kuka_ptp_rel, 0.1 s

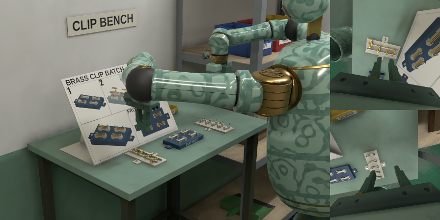R joints 114 35 -109 86 -108 97 -162, 561 -208 131, 0 -1 -100, 1 -100 1, 52. L joints 105 44 -99 93 125 -101 -8, 541 234 110, 0 -2 -100, 100 3 0, 20. Torso joints 271. Base. Camera -453 1203 661, 64 -69 -33, -73 -68 0

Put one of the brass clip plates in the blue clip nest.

L: PTP_REL {A1 -0.63, A2 0.85, A3 -0.09, A4 1.56, A5 -0.99, A6 0.68, A7 0.22}
